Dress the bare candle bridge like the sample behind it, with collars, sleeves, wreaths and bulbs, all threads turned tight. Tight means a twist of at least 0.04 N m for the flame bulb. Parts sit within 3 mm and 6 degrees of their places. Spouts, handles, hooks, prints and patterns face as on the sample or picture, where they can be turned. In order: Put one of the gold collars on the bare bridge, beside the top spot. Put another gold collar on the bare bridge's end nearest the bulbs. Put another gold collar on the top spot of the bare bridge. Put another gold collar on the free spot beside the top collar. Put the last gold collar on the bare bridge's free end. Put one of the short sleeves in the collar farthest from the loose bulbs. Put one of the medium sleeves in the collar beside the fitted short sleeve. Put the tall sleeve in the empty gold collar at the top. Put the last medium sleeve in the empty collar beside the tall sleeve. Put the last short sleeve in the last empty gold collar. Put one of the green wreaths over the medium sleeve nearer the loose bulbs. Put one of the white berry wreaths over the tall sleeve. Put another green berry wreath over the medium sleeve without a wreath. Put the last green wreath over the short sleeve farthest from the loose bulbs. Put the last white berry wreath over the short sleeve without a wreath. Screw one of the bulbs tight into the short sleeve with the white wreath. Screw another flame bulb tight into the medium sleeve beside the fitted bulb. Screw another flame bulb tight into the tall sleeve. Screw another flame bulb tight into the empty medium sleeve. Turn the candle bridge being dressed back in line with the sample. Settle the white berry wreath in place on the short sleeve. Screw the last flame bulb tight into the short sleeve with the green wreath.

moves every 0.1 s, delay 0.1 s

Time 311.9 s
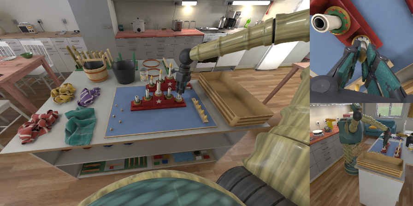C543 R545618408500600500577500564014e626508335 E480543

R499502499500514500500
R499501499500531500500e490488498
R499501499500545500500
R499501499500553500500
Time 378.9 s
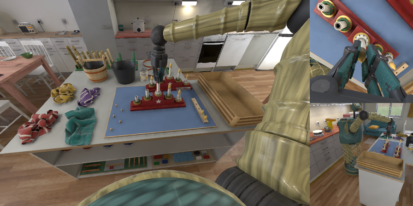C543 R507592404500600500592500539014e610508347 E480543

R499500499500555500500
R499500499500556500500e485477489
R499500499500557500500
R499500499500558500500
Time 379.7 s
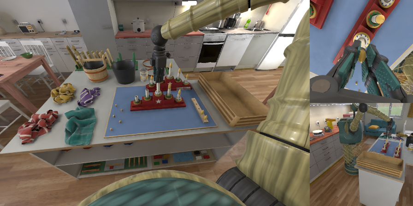C543 R507592404500600500529500404014e595487336 E480543

R499500499500557500500
R499500499500557500500
R499500499500557500500e460475481
R499500499500558500500
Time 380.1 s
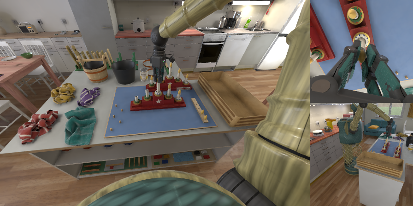C543 R507592404500600500447500415014e581476329 E480543

R499500499500557500500
R499500500500557499500e452483481
R499500500500557499500
R499500500500558500500
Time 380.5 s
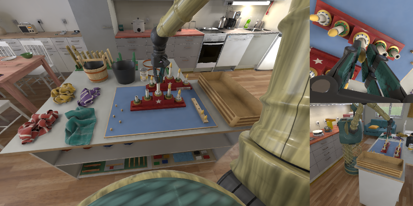C543 R507592404500600500401500485014e562467320 E480543

R499500499500557500500
R499500499500557499500
R499500499500557499500e448497484
R499500500500557500500
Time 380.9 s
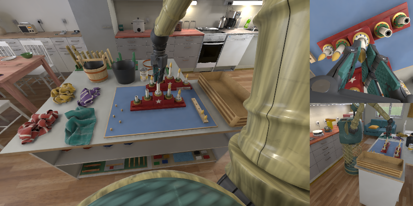C543 R507592404500600500424500565014e540463312 E480543

R499500500500557500500
R499500500500557499500
R499500499500555499500
R500500499500551500500
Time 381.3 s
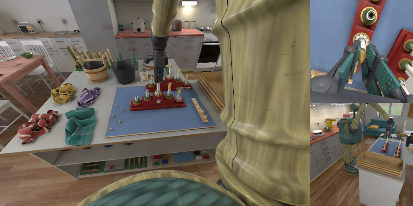C543 R507592404500600500498500600014e517464306 E480543

R500500500500546500500e467510493
R500500500500541499500e485505497
R500499500500537499500e498500499
R500499500500526500500
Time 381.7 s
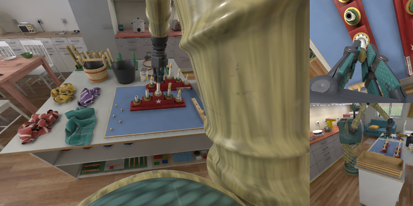C543 R507592404500600500560500580014e503468303 E480543

R500499500500512500500
hold
hold
R500499500500499500513
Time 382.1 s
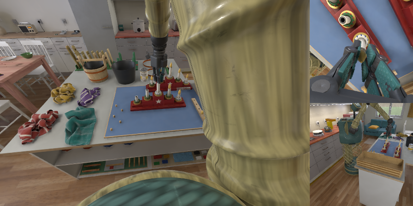C543 R507592404500600500573500568014e502469303 E480543

hold
hold
hold
R500501499500497500500
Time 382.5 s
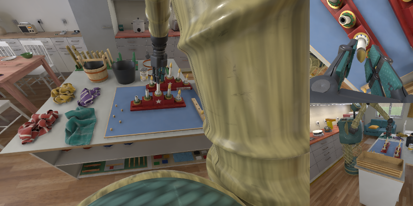C543 R507592404500600500573500569027e502468303 E480543

R500500499500485500500
R500500499500470500500e529491506
R500500500500457500500
R500500500500448500500
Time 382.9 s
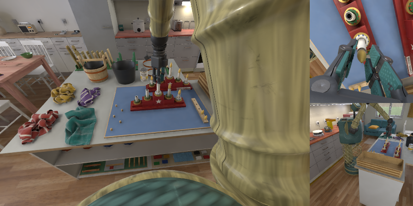C543 R507592403500600500548500588027e508466304 E480543

R500499500500444500500e554491513
R500499499500443500500
R500500500499444500500
R499500500499444500500
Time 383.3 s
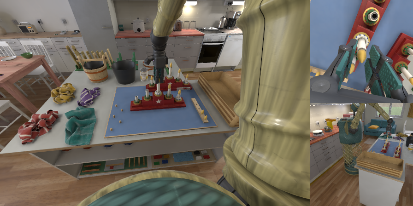C543 R507592403501600500468500595027e530463309 E480543

R499500500500444500500e555504518
R500499500500444501500
R501499500500443501500
R500500500500444500500
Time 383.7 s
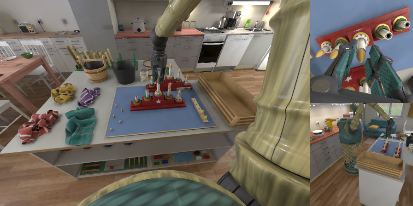C543 R507592404500600500408500539027e552464317 E480543

R498500499500444499500e547517520
R499500499499443500500
R501501500499443500500
R501501501500444500500
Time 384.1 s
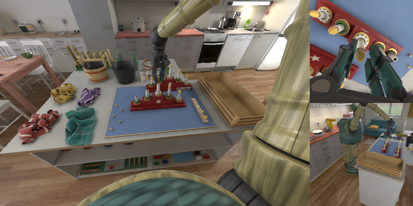C543 R507592404500600500410500457027e573471325 E480543

R498500499500444500500e538526519
R498499499500444500500
R500500500500443500500
R501500500500443500500e531528518
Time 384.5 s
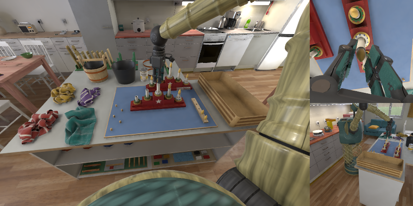C543 R507592404500600500472500404027e589482333 E480543

R499500499500443500500
R499500500500444500500
R500501500500443500500e521528515
R500500500500443500500
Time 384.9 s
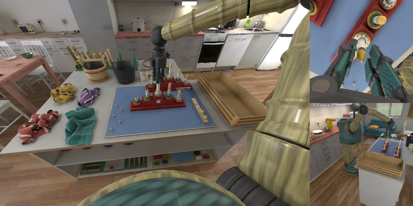C543 R507593404500600500553500415027e600493340 E480543

R500500499500444500500e517526513
R499500499500446500500
R499500499500453500500
R499500500500465500500
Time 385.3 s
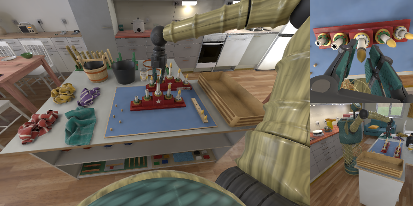C543 R507593404500600500598500481027e608504346 E480543

R500500500500481499500e503509505
R500499500500494500500
hold
hold
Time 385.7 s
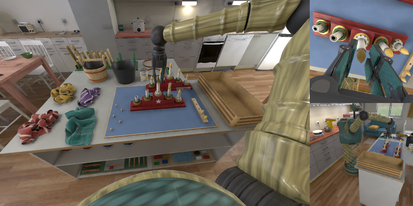C543 R507593404500600500600500505027e610508347 E480543

R499500499500500500484
hold
hold
hold
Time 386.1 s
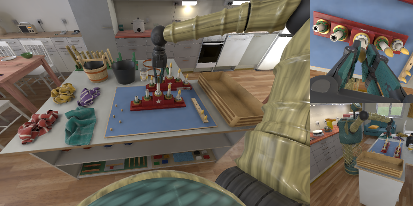C543 R507593404500600500600500505014e610508347 E480543

R499500500500504499500
R499500500500516499496
R499500500500530500505
R499500500500543500500
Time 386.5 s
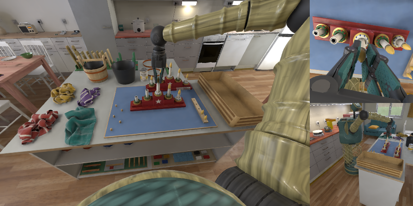C543 R507593404500600500599500489014e609507347 E480543

R499500500500551500500e488480490
R499500500500555500500
R499500500500555500500e484477488
R499500500500556500500
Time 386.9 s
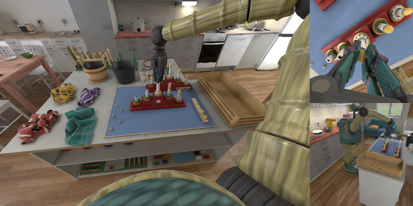C543 R507593404500600500564500424014e604498343 E480543

R499500500500557500500e478474486
R499500500500558500500
R499500500500558500500
R499500500500558500500e469473482
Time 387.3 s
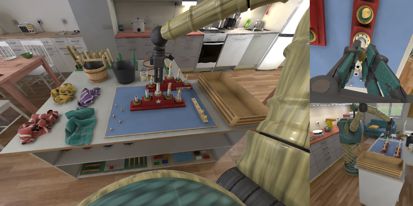C543 R507593404500600500485500401014e595487337 E480543

R499500500500559500500
R499500500500558500500e463474481
R499500500500558499500
R499500500500558499500e457477480
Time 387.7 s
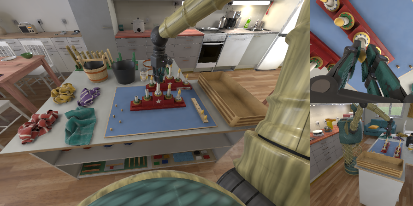C543 R507593404500600500415500448014e580476329 E480543

R499500500500557500500
R500500500500558500500
R499499500500558499500
R499499500500558499500e449488481
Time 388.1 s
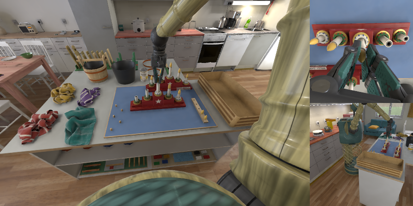C543 R507592404500600500405500531014e561467320 E480543

R499499500500557500500
R500499500500558500500
R500499500500558499500
R500499500500558499500e446501484
